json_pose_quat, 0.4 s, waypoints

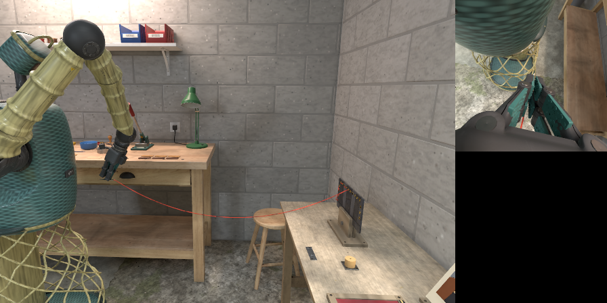R 286 139 926, -50 7 -86, 15 99 0, 3. Base. Camera 909 -1122 1326, -4 98 -22, 100 5 0
{"arm": {"position": [0.286, 0.139, 0.926], "rotation": [0.263, -0.072, -0.962, -0.018], "gripper": 0.003}, "base": [0.000, 0.000, 0.000]}

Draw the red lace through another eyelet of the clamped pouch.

{"arm": {"position": [0.287, 0.139, 0.926], "rotation": [0.264, -0.072, -0.962, -0.018], "gripper": 0.000}, "base": [0.089, 0.000, 0.000]}
